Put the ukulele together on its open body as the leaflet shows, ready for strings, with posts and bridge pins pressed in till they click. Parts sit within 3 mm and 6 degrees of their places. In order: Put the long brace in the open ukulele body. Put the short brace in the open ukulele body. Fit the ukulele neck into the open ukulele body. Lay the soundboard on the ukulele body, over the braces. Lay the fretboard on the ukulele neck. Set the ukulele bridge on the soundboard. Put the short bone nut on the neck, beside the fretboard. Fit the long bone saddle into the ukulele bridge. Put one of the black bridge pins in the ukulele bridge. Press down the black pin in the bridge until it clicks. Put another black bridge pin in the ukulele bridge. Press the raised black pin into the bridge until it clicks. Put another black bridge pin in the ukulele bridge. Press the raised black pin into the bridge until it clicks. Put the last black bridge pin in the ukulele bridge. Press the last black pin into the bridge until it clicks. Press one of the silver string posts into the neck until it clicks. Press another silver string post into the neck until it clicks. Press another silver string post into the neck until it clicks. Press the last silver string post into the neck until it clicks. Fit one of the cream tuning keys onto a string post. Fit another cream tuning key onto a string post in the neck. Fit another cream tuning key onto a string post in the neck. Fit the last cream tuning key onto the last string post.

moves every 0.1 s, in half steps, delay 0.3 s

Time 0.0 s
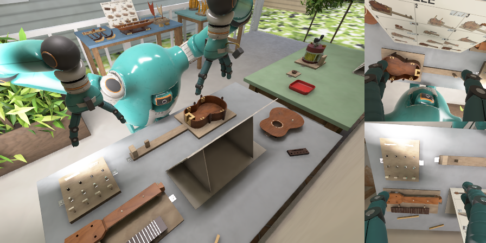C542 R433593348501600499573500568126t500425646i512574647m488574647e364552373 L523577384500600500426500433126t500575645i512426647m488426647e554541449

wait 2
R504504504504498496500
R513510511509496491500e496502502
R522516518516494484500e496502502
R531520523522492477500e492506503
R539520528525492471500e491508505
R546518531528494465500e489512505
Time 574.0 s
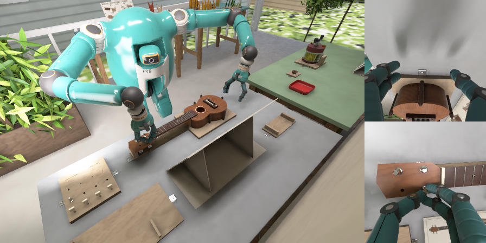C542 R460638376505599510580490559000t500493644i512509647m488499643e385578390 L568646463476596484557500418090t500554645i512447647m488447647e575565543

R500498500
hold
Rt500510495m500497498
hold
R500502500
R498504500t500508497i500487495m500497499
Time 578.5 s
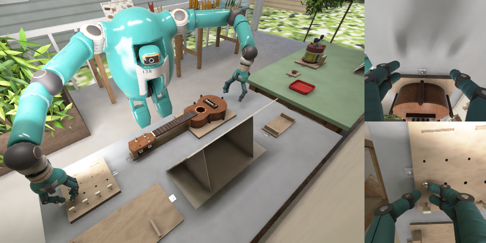C542 R394647319500600499580500560013t500484645i512514647m488514646e376578392 L568646463476596484557500418090t500554645i512447647m488447647e575565543

R502516500
hold
R500502500
hold
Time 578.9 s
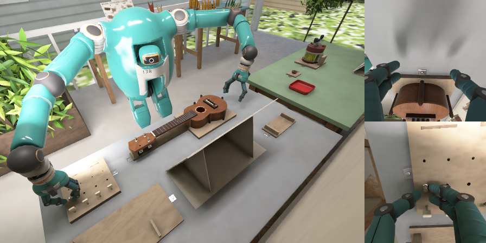C542 R395650319500600499580500560013t500484645i512514647m488514646e378580392 L568646463476596484557500418090t500554645i512447647m488447647e575565543

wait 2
Rt500504500i500495500m500496500
hold
Rt500504500i500495500m500496500
Rt500504500i500495500m500496500
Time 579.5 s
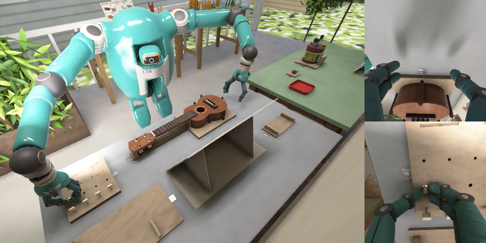C542 R395651319500600499580500560013t500484645i512514647m488514646e378581392 L568646463476596484557500418090t500554645i512447647m488447647e575565543

Rt500504500i500495500m500496500
Rt500499500i500499499m500496500
Ri500500499m500496500
Rt500505498i500494498m500498499
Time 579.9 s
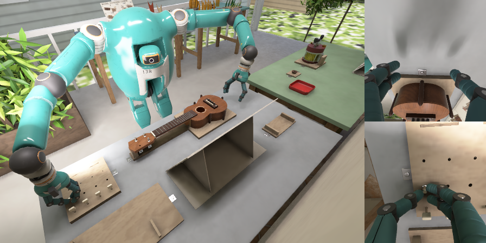C542 R395651319500600499580500560004t500489645i512510647m488510646e378581392 L568646463476596484557500418090t500554645i512447647m488447647e575565543

Rt500511496i500491497m500496497
Rt500514494i500488495m500494496
R500496500t500511495i500488495
R500486500i500487494
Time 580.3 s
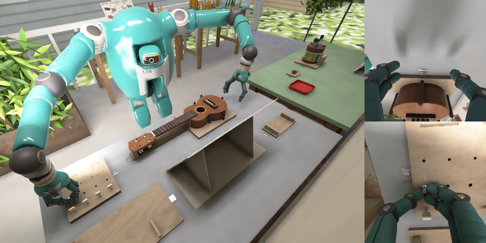C542 R395651319500600499580500560001t500489645i512509647m488505646e378581392 L568646463476596484557500418090t500554645i512447647m488447647e575565543

R500480500
R500482500
R500488500t500509496
hold
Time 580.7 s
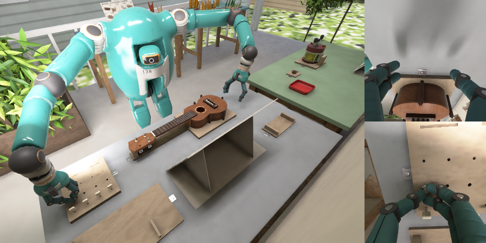C542 R395650319500600499580500560000t500492644i512509647m488502643e378580392 L568646463476596484557500418090t500554645i512447647m488447647e575565543

hold
hold
R507480505e490482501
R516460514
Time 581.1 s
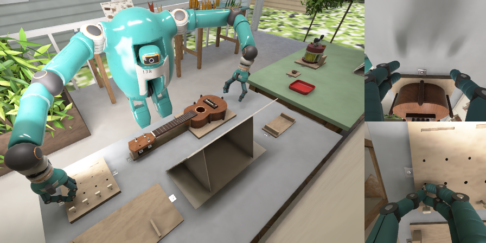C542 R395647319500600499580500560000t500493644i512509647m488502643e376579392 L568646463476596484557500418090t500554645i512447647m488447647e575565543

R536446532502500500500
R559448554506500499500
R576448568506500497500
R587456577506500497500
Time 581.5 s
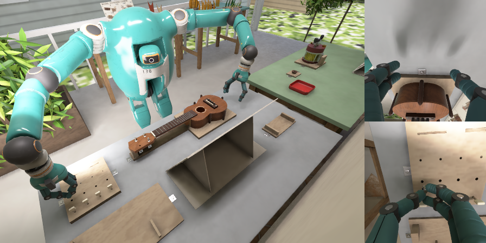C542 R397641322500600499580500560000t500493644i512509647m488502643e374575392 L568646463476596484557500418090t500554645i512447647m488447647e575565543

R592466580508500499500i500486493e496482500
R592472582508500499500e508486497
R592476582506500497500e515494494
R594478582506500497500e525498493
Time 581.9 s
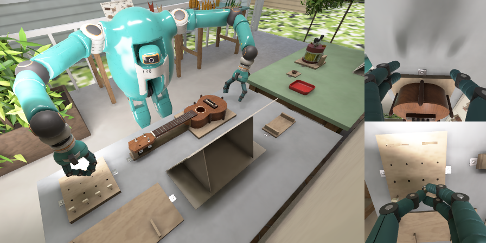C542 R415631337501600503580497560000t500493644i512509647m488502643e367570394 L568646463476596484557500418090t500554645i512447647m488447647e575565543

R594492582508500499500
R592500578508500499500
R576512566506500497500
R558524550504500498500
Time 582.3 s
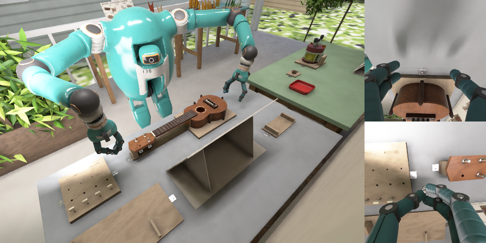C542 R435626355502600507580494560000t500492644i512508647m488502643e370568392 L568646463476596484557500418090t500554645i512447647m488447647e575565543

R534532530
R516530514502500500500
R504518504
hold
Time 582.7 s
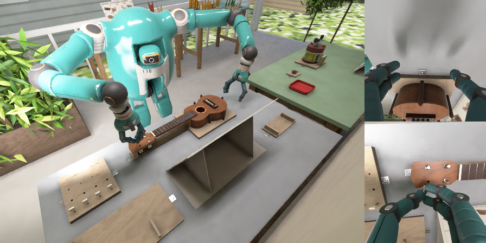C542 R450630369503599510580492560000t500492644i512508647m488502643e378572391 L568646463476596484557500418090t500554645i512447647m488447647e575565543

hold
hold
R500506500
R500512502498500500500
Rt500508497i500485493
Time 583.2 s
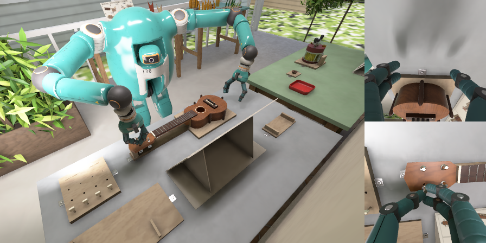C542 R451633370503599511580491559000t500492644i512508647m488502643e380574391 L568646463476596484557500418090t500554645i512447647m488447647e575565543

R500504502
R500506500
R500510500
R500510498
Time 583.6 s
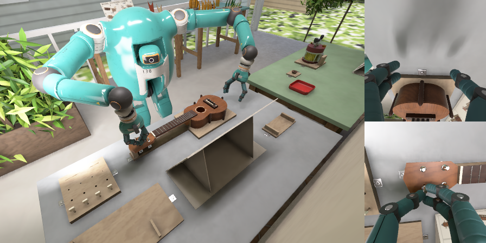C542 R451635370503599510580492559000t500492645i512508647m488502643e380575391 L568646463476596484557500418090t500554645i512447647m488447647e575565543

R500510500
R500506500
hold
hold
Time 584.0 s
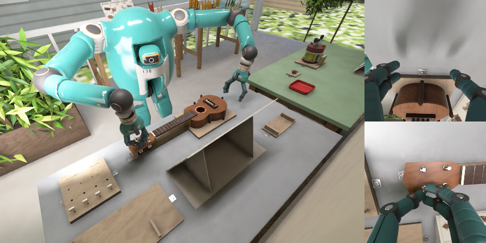C542 R451637370503599510580492559000t500492645i512508647m488502643e380576391 L568646463476596484557500418090t500554645i512447647m488447647e575565543

R500502500t500515492i500480490m500492496
R500506500t500520488i500476487m500488494
R500508500t500521488
R500508500t500520489i500475486
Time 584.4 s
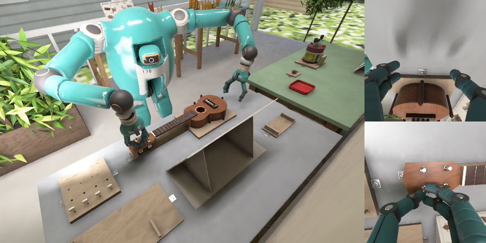C542 R451637370503599510580492559000t500492645i512508647m488502643e380576391 L568646463476596484557500418090t500554645i512447647m488447647e575565543

R500510500
R500514500
R500516500
R498518500
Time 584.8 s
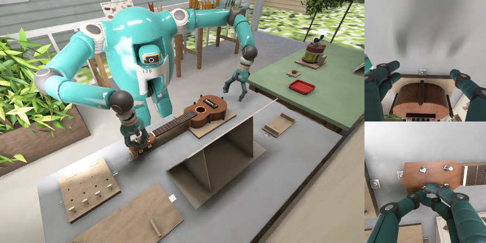C542 R451638370503599510580492559000t500493644i512508647m488499642e380577391 L568646463476596484557500418090t500554645i512447647m488447647e575565543

hold
hold
hold
R500508500t500516492i500479489m500493496
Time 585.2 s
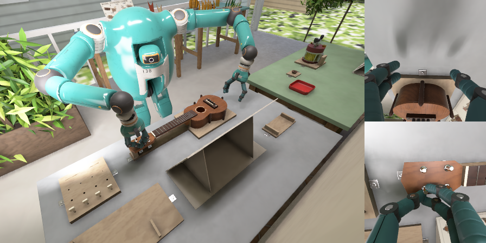C542 R451639370503599510580492560000t500493644i512508646m488499642e380577391 L568646463476596484557500418090t500554645i512447647m488447647e575565543

R500502500t500514493i500480490m500494497
R500496500t500513494i500481491m500496498
R500492500t500512494i500482491
Rt500511495m500497499
Ri500483491
Ri500482491
